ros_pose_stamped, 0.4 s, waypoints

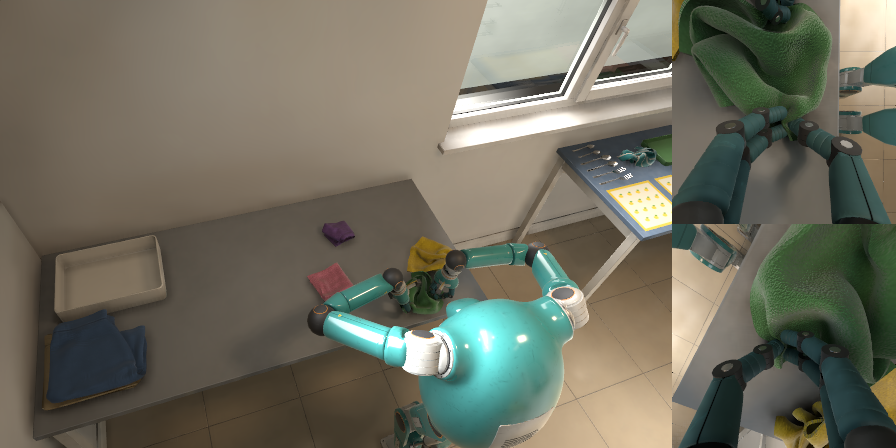R 355 -80 19, 2 1 -100, 76 65 3, 0, tips 0 -9 146, 12 5 147, -12 6 147. L 348 68 35, 2 -40 -92, -100 3 -4, 0, tips 0 13 145, 12 -5 145, -12 -2 146. Base. Camera -417 714 1567, 60 -26 -76, -32 -95 7
right_pose: {position: {x: 0.3547, y: -0.0803, z: 0.0194}, orientation: {x: 0.416, y: 0.909, z: 0.010, w: 0.008}}
right_gripper: {position: 0.0000}
right_thumb: {thumb_x: 0.0000, thumb_y: -0.0090, thumb_z: 0.1458}
right_index: {index_x: 0.0115, index_y: 0.0045, index_z: 0.1469}
right_middle: {middle_x: -0.0115, middle_y: 0.0056, middle_z: 0.1468}
left_pose: {position: {x: 0.3478, y: 0.0676, z: 0.0349}, orientation: {x: 0.681, y: -0.704, z: 0.155, w: 0.133}}
left_gripper: {position: 0.0000}
left_thumb: {thumb_x: 0.0000, thumb_y: 0.0126, thumb_z: 0.1448}
left_index: {index_x: 0.0115, index_y: -0.0049, index_z: 0.1454}
left_middle: {middle_x: -0.0115, middle_y: -0.0023, middle_z: 0.1456}
base: {forward: 0.0000, left: 0.0000, turn_left: 0.000}

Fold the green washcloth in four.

right_pose: {position: {x: 0.3535, y: -0.0834, z: 0.0262}, orientation: {x: 0.444, y: 0.896, z: 0.019, w: 0.000}}
right_thumb: {thumb_x: 0.0000, thumb_y: 0.0211, thumb_z: 0.1268}
right_index: {index_x: 0.0115, index_y: -0.0204, index_z: 0.1329}
right_middle: {middle_x: -0.0115, middle_y: -0.0185, middle_z: 0.1333}
left_pose: {position: {x: 0.3488, y: 0.0706, z: 0.0407}, orientation: {x: 0.686, y: -0.702, z: 0.146, w: 0.123}}
left_thumb: {thumb_x: 0.0000, thumb_y: -0.0156, thumb_z: 0.1282}
left_index: {index_x: 0.0115, index_y: 0.0157, index_z: 0.1341}
left_middle: {middle_x: -0.0115, middle_y: 0.0193, middle_z: 0.1328}
